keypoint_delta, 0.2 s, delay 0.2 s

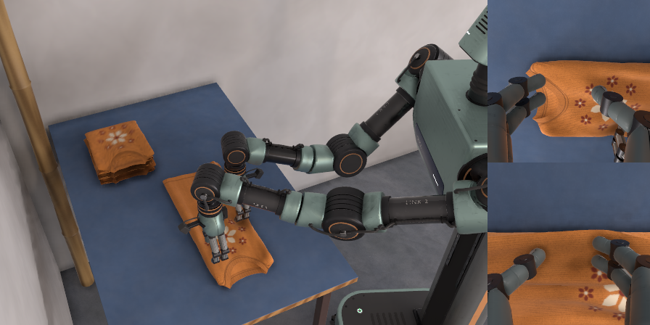R -24 1176 1063, 0 100 0, 42 0 -91, 52, tips 0 -35 145, 12 34 147, -12 34 147. L -79 1110 868, 1 100 0, -42 0 91, 51, tips 0 35 146, 12 -33 147, -12 -34 147. Base. Camera 1201, 0 68 73, 100 0 0

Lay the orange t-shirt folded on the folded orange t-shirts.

R500507500498501504502501496t500500500i500500500m500501500 L500500500498500504502500496t500500500i500500500m500500500 B500500500
